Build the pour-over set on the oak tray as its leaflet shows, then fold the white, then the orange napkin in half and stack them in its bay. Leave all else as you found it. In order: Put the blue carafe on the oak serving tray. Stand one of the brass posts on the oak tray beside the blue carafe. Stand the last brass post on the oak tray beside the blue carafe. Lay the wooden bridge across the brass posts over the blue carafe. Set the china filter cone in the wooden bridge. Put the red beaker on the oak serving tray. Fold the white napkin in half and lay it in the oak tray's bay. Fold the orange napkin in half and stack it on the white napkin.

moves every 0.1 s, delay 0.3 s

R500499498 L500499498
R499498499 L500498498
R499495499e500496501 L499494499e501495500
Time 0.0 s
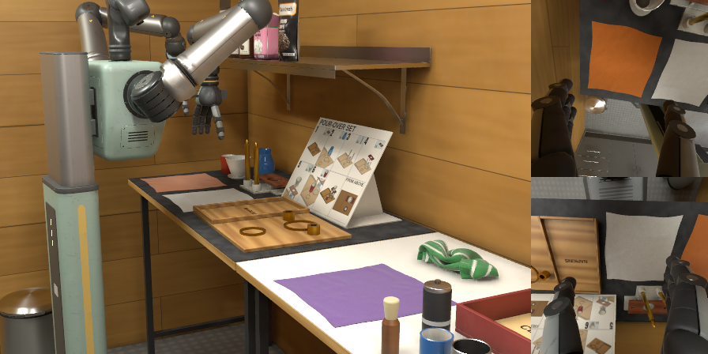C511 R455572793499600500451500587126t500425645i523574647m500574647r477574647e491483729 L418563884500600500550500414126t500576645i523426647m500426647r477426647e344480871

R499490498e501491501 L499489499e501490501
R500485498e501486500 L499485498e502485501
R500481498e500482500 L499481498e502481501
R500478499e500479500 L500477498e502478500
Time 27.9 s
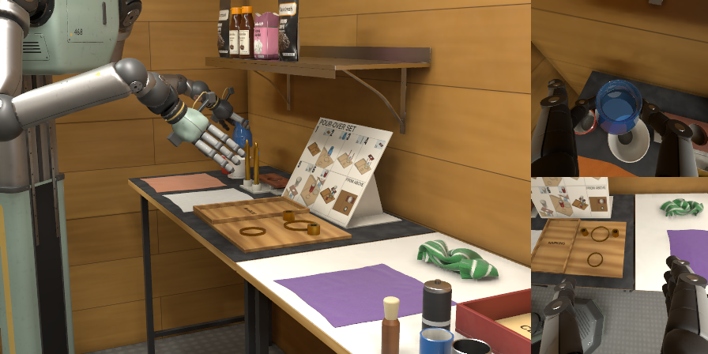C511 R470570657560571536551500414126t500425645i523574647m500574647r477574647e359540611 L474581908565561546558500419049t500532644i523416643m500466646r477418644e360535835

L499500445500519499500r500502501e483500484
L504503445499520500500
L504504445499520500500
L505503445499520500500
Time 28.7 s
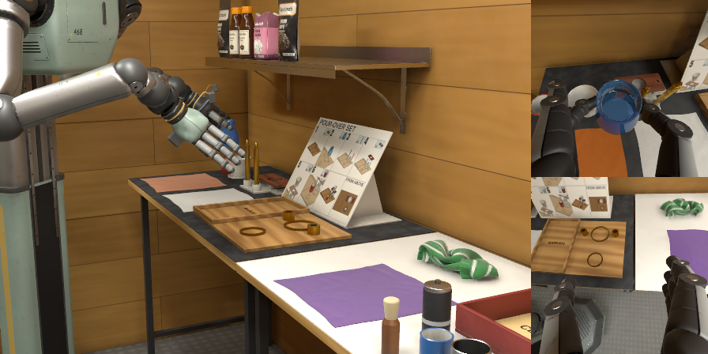C511 R471570657560571536551500414126t500425645i523574647m500574647r477574647e359540612 L465578866578561514517500402049t500532644i523416643m500466646r477423645e341533822

L505502446499520500500
L506502447500520500500
L506503446500519500500e510499512
L508503446499518500500
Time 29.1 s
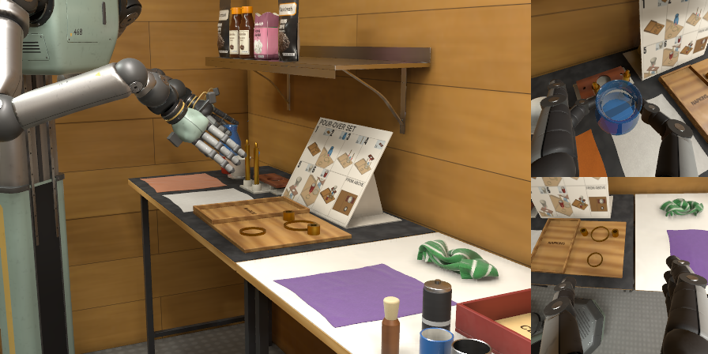C511 R471570657560571536551500414126t500425645i523574647m500574647r477574647e359540612 L468579841579560490488500401049t500532644i523416643m500466646r477423645e340533822

L510502446499517500500
L513501446500516500500
L515502448500514500500
L518501449500513500500
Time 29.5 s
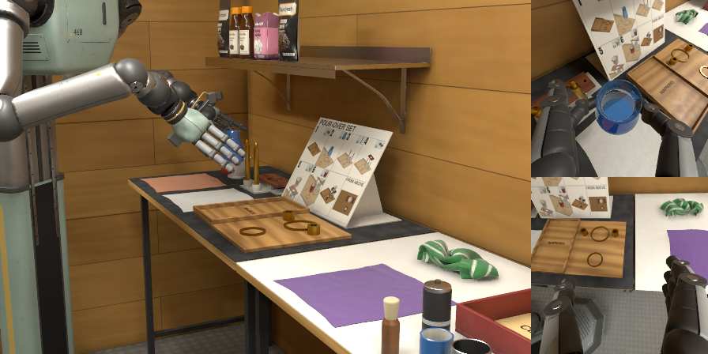C511 R471570657560571536551500414126t500425645i523574647m500574647r477574647e360540611 L471581817573560469461500408049t500532644i523416643m500466646r477423645e344533826

L521501450500511500500e536510510
L524501450499509500500e540512507
L526501452499507500500
L529500452500506500500
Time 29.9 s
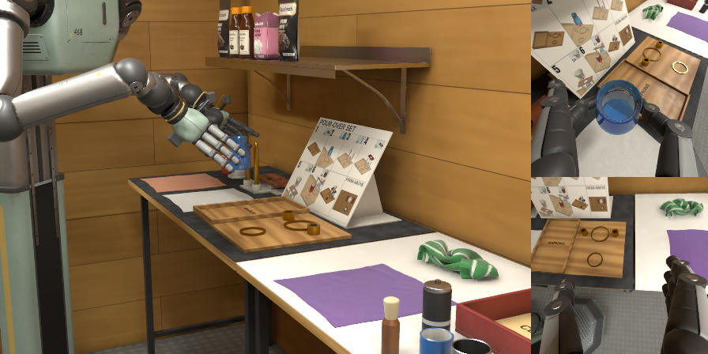C511 R471570657560571536551500414126t500425645i523574647m500574647r477574647e359540611 L478582794565561454442500419049t500532644i523416643m500466646r477423645e356538829

L530500453500505500500
L531500454500504500500
L532500454500504499500
L532500455500504499500
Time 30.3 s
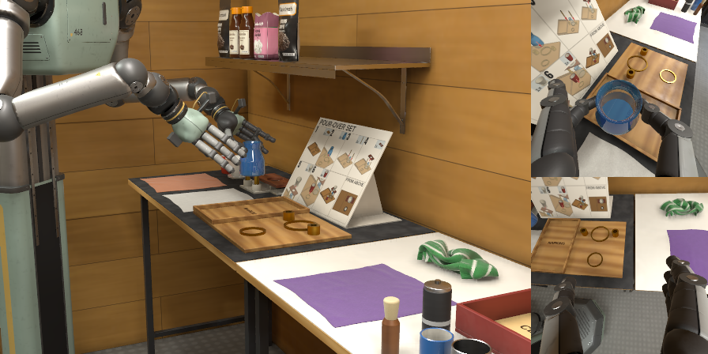C511 R471570657560571536551500414126t500425645i523574647m500574647r477574647e359540611 L489583772559561446433500426049t500532644i523416643m500466646r477423645e374544830

L532500455499503500500
L530504455499504500500
L526511454500505500500
L521519457500507500500
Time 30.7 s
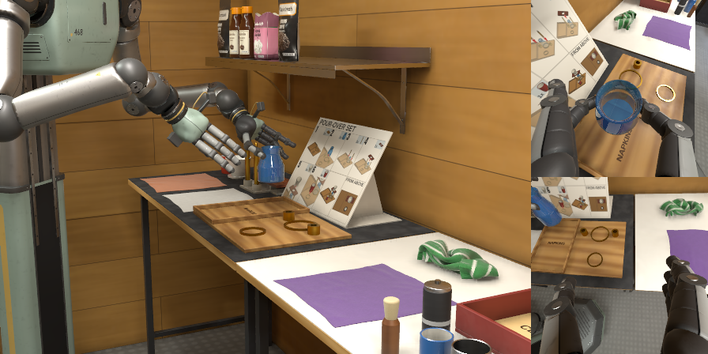C511 R471570657560571536551500414126t500425645i523574647m500574647r477574647e359540611 L504584752555561443428500431049t500532644i523416643m500466646r477423645e394551822

L514527461500508500500
L509527469500507499500
L505522477500505499500
L502512488500503500500
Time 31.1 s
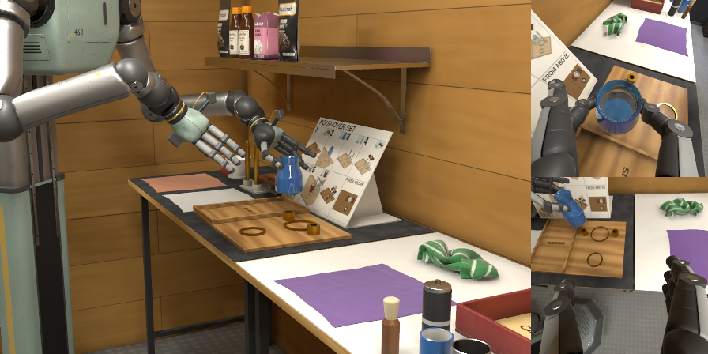C511 R471570657560571536551500414126t500425645i523574647m500574647r477574647e359540611 L516589732550561438423500436049t500532644i523416643m500466646r477423645e411554809

L499504496
hold
hold
L499499501
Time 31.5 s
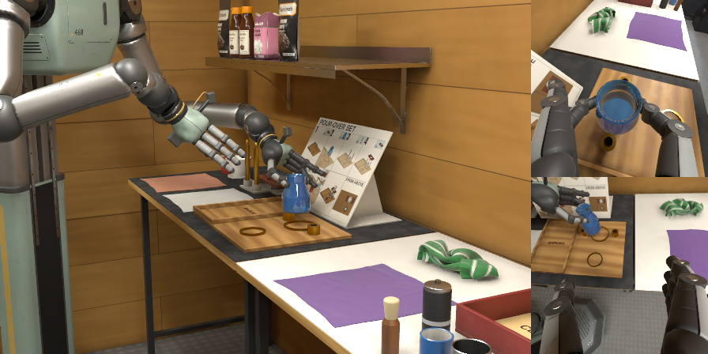C511 R471570657560571536551500414126t500425645i523574647m500574647r477574647e359540611 L519599722545561435418500443049t500532644i523416643m500466646r477423645e417555802

hold
L499499501
L499499502
hold
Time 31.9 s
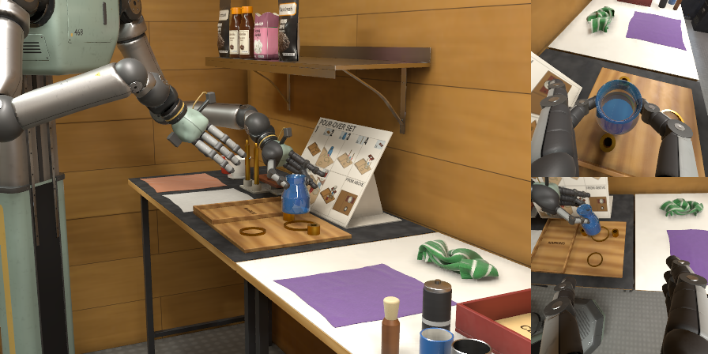C511 R470570657560571536551500414126t500425645i523574647m500574647r477574647e359540611 L519599722545561435418500443049t500532644i523416643m500466646r477423645e417555801

hold
hold
L501502496
L504505492
L505506490
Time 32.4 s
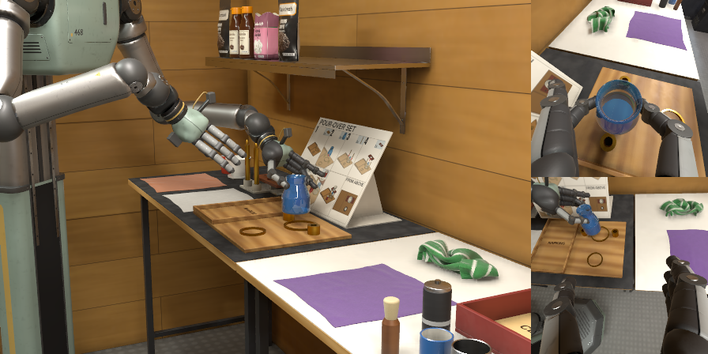C511 R471570657560571536551500414126t500425645i523574647m500574647r477574647e359540611 L519599722545561435418500443049t500532644i523416643m500466646r477423645e417555802

L505506490
L503507492
L502509495
L500510498
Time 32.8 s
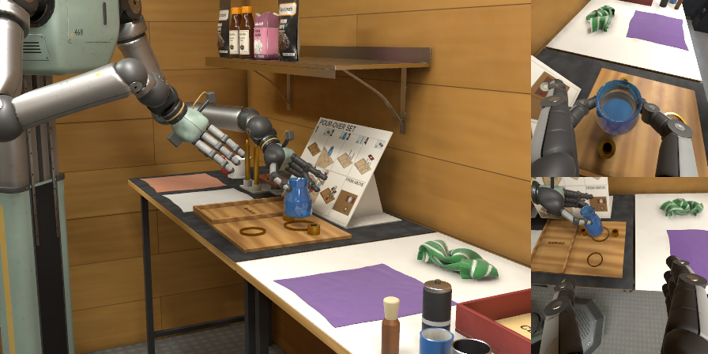C511 R471570657560571536551500414126t500425645i523574647m500574647r477574647e359540611 L521601719545561435418500443049t500532644i523416643m500466646r477423645e419555799

L499509500
L499509501
L499508500
hold
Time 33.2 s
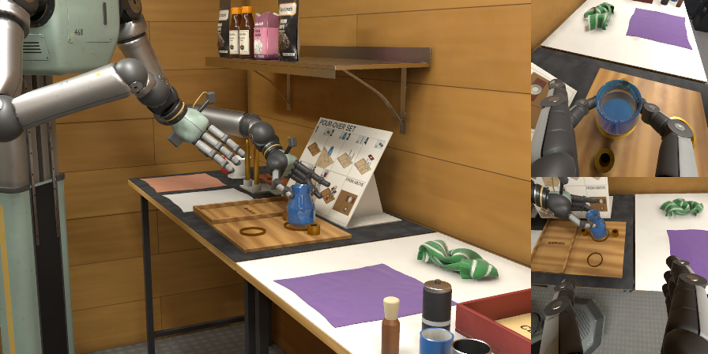C511 R471570657560571536551500414126t500425645i523574647m500574647r477574647e359540611 L522605717545561435418500443049t500532644i523416643m500466646r477423645e420555796

L499501501
L499501501
hold
Lt500483496i500496498m500526493
